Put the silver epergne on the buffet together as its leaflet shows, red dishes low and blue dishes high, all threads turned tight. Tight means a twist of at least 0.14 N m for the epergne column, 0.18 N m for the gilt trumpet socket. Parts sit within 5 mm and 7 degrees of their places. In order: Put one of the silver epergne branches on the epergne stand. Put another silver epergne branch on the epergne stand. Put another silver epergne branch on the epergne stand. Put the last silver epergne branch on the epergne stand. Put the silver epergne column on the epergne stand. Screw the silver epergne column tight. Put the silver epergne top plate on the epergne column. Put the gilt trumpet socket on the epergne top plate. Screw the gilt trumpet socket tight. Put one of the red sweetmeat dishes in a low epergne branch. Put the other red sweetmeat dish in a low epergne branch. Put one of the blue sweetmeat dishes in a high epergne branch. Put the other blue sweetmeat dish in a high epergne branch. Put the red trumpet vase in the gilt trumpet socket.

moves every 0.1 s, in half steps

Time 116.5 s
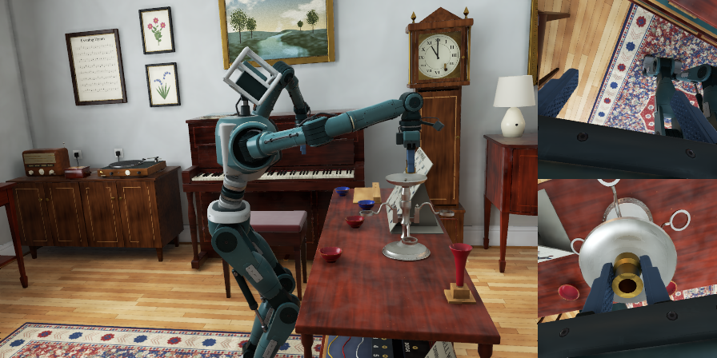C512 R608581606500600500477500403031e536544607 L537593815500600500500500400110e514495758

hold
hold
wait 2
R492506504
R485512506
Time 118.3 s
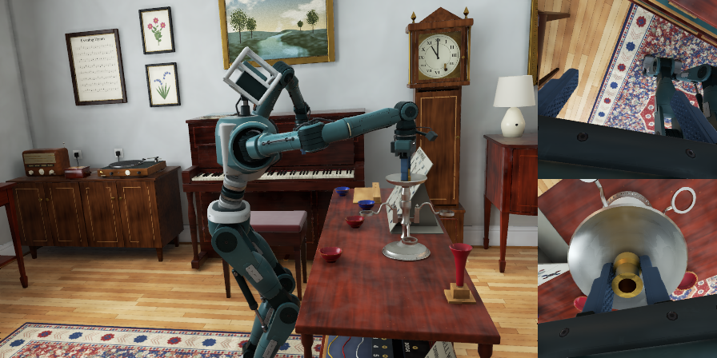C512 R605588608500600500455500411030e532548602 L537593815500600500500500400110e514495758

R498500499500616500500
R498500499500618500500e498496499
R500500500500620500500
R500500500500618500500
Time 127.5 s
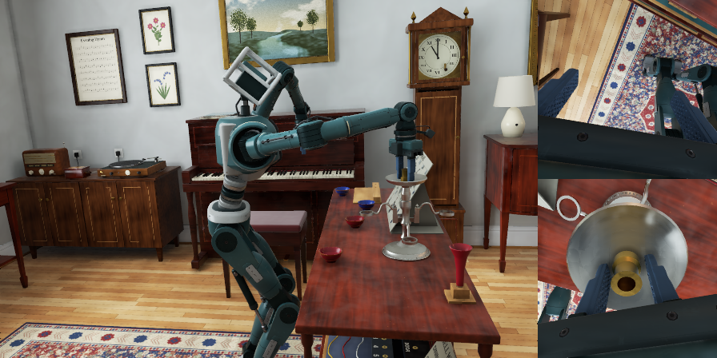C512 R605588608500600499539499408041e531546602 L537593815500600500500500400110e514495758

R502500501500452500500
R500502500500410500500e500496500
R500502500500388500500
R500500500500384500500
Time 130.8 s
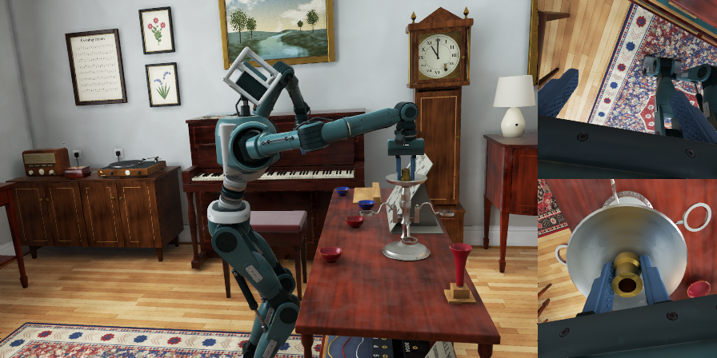C512 R605588608500600500407500537030e531547602 L537593815500600499500499400110e514495758

R500500500500616500500
R500500500500618500500
R500500500500616500500
R500500500500616500500
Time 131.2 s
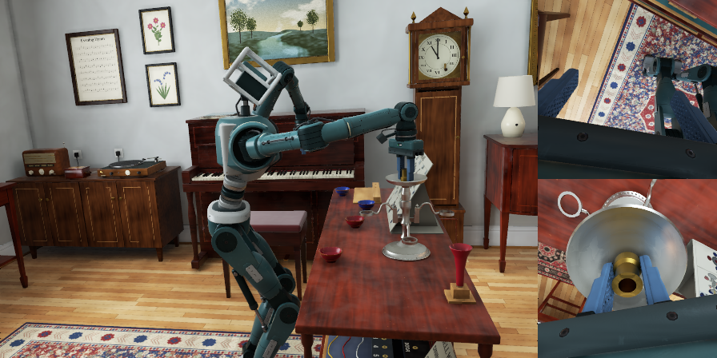C512 R605588608500600500466500594030e531548602 L537593815500600500500500400110e514495758

R498500499502616501500e496494499
R498500499502614501500
R500500500500618500500
R501500498500618500500
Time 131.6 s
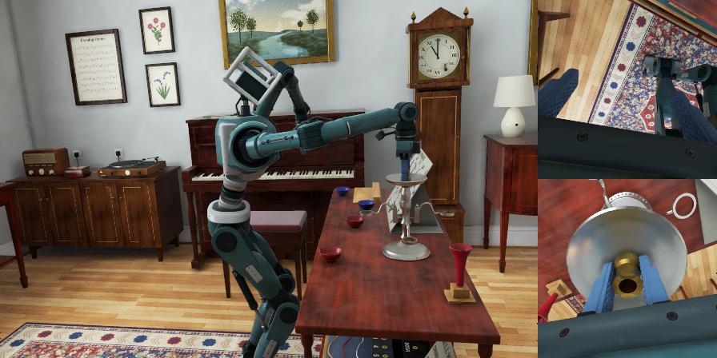C512 R605589608500600500548500588029e531547602 L537593815500600500500500400110e514495758

R501500498500618500500
R501500498499616502500
R501500498500616500500
R500500497500616500500e500492500
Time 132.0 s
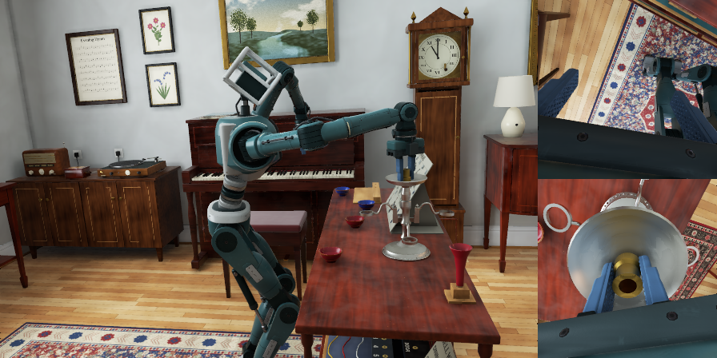C512 R605589608500600500595500531029e531547602 L537593815500600499500499400110e514495758

R500500497499618502500
R500500497499618502500
R498500499500618500500
R498500499502618501500
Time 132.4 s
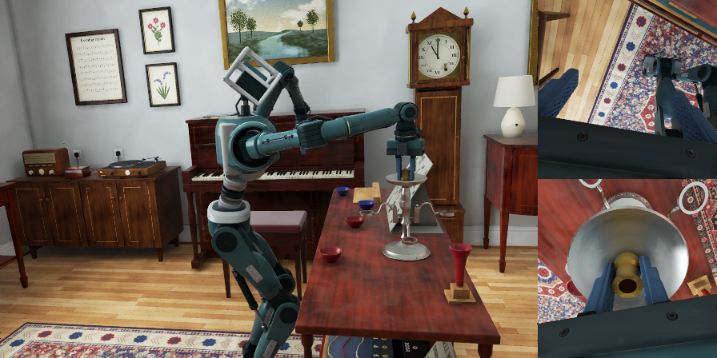C512 R605589608501600500580499440029e531546602 L537593815500600499500499400110e514495758

R498500499502610501500
R498500499502570501500
R498500499502526501500
hold
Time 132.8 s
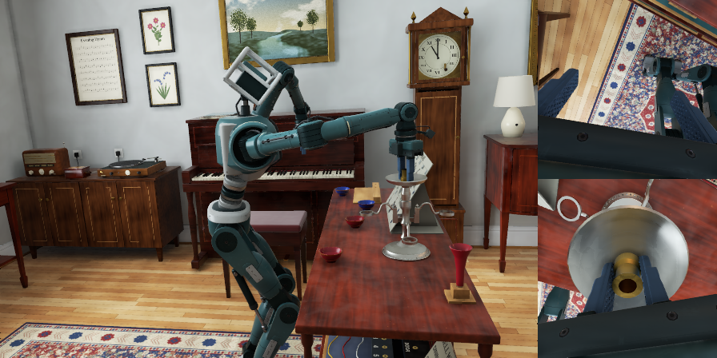C512 R605589608501600499539499408029e531546602 L537593815500600499500499400110e514495758

hold
R498500499502498501512
hold
hold
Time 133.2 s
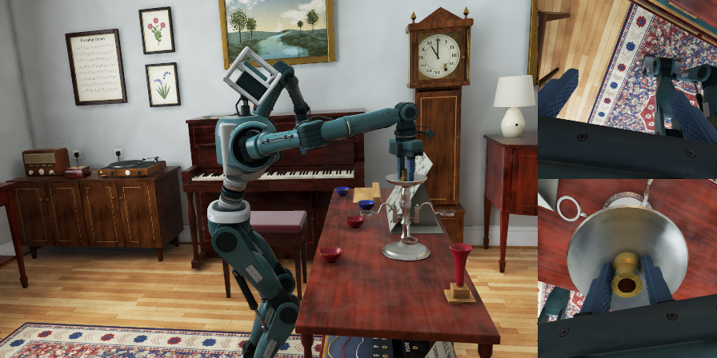C512 R605589608500600500539499408038e531546602 L537593815500600500500500400110e514495758

R499500502500500500500
R499500502500492500500
R500500500500452500500
R500500500500410500500
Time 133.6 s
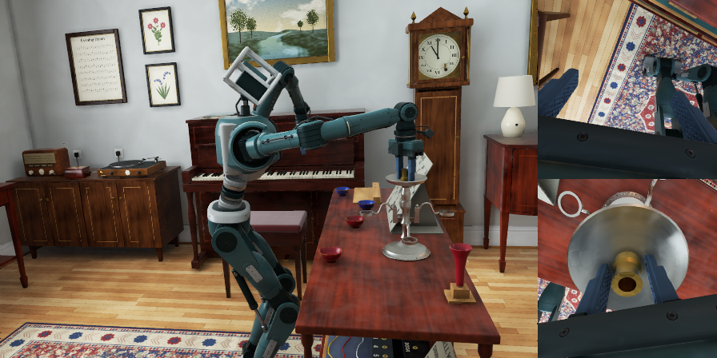C512 R605589608500600500551500414041e531546602 L537593815500600500500500400110e514495758

R500500500500388500500e502498501
R500500500500384500500
R500500500500382500500
R500500500500384500500
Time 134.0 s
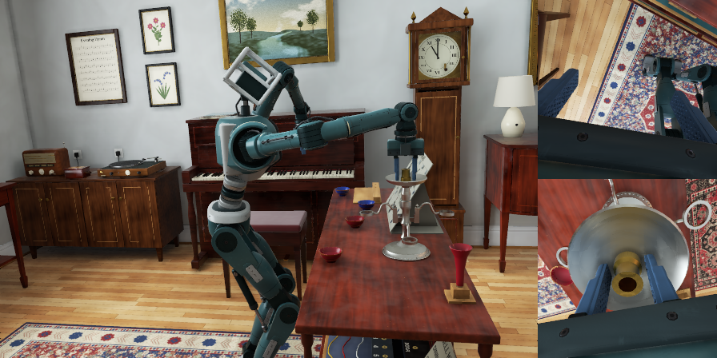C512 R605589608500600500598500481041e531547602 L537593815500600499500499400110e514495758

R500500500498384499500
R500500500498382499500
R500500500500382500500e502496501
R500500500500384500500
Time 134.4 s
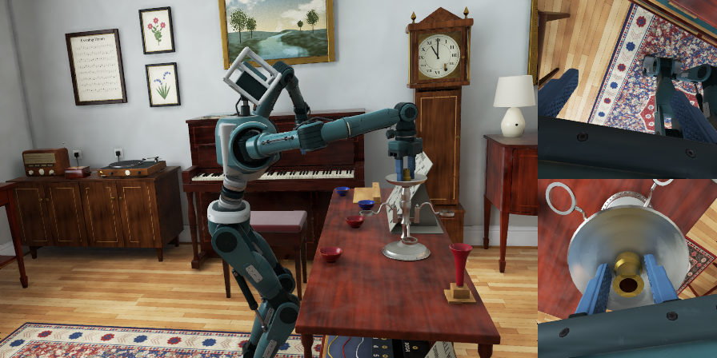C512 R605589608500600499585500553041e531547602 L537593815500600500500500400110e514495758

R502500501500384500500
R500500500500384500500
R500500500500382500500
R500500500500384500500
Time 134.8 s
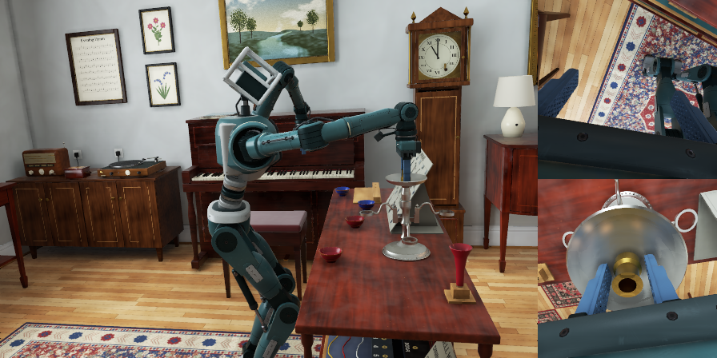C512 R605589608500600500505500600041e531547602 L537593815500600500500500400110e514495758

R500500500500384500500
R500500500500384500500
R500500500500382500500e496496499
R500500500500384500500
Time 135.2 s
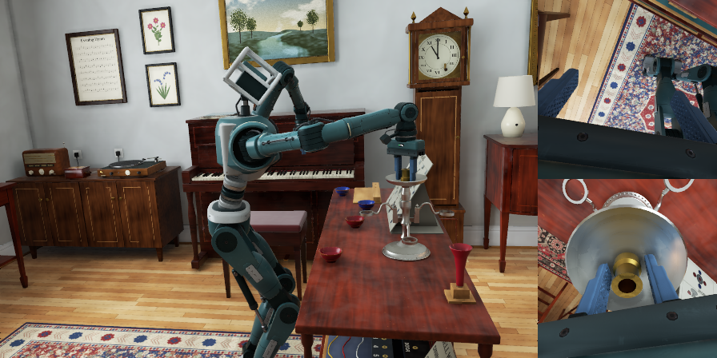C512 R605589608500600500428500569041e532548602 L537593815500600500500500400110e514495758

R500500500500384500500
R500502500500384500500
R500500500500382500500
R498500499500390500460
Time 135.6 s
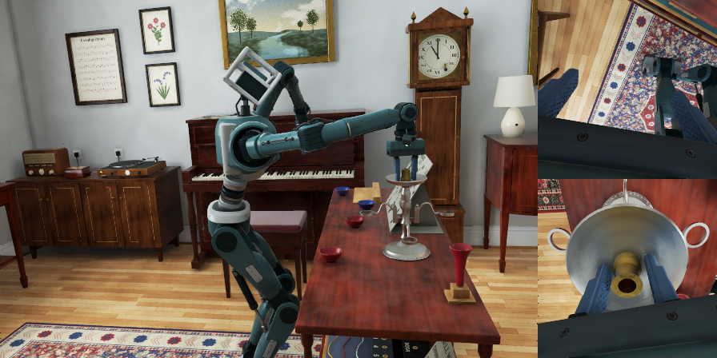C512 R605589608500600499400500491041e532548602 L537593815500600500500500400110e515495758

R500500500500430500500
hold
R500500500500496500500
hold
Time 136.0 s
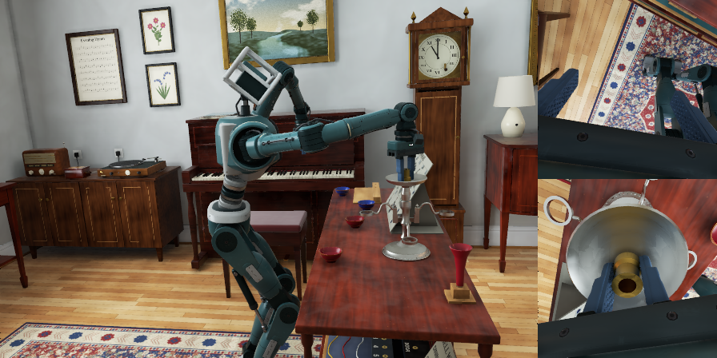C512 R605589608500600499408500461029e532548602 L537593815500600499500499400110e515495758

hold
R500500500500508500500
R500500500502548501500
R500500500502590501500
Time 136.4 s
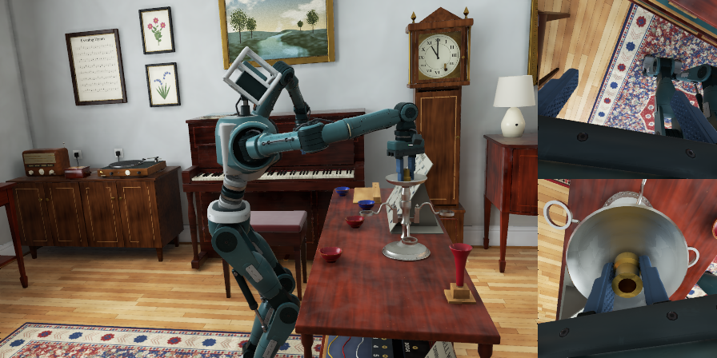C512 R605589608500600500406500466029e532548602 L537593815500600500500500400110e515495758

R500500500500610500500e497492500
R498500499500616500500
R500500500502616501500
R500500500502614501500
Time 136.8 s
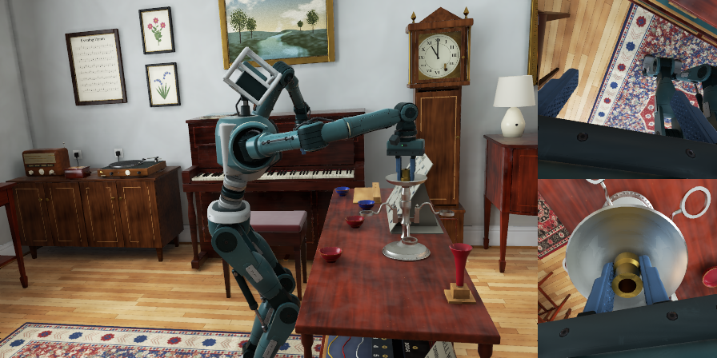C512 R605589608500600500416500554029e531548602 L537593815500600499500499400110e514495758

R500500500500614500500
R500500500502616501500
R500500500502614501500
R500500500500616500500
